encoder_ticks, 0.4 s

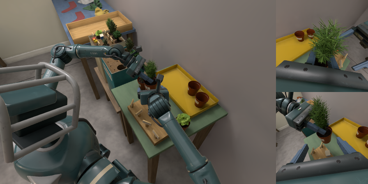R joints 108 61 -81 128 -95 49 31, 448 -95 235, 59 63 -50, 72 -69 -1, 95. L joints 112 31 -95 94 -58 38 -16, 515 -51 230, 26 -81 -53, -95 -31 0, 32. Torso joints 234. Base. Camera 61 -384 770, 48 46 -75, 65 -76 -5
3272,2745,1127,3504,969,2611,2405,95,3317,2403,965,3114,1391,2483,1868,32,234,0,0,2048

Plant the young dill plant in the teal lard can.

3306,2630,1107,3537,855,2640,2595,95,3342,2534,983,3218,1434,2528,1839,29,234,0,0,2048
